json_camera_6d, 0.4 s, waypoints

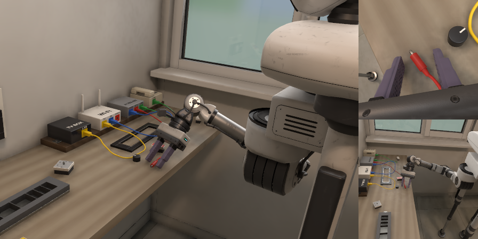R -78 131 1071, -56 80 -21, -67 -30 68, 43. Base. Camera 519, 8 -93 -35
{"arm": {"position": [-0.078, 0.131, 1.071], "rotation": [-0.481, -0.522, -0.704, -0.671, -0.297, 0.679], "gripper": 0.043}, "base": [0.000, 0.000, 0.000]}

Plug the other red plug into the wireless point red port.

{"arm": {"position": [-0.078, 0.134, 1.072], "rotation": [-0.485, -0.518, -0.705, -0.672, -0.295, 0.679], "gripper": 0.002}, "base": [0.000, 0.000, 0.000]}
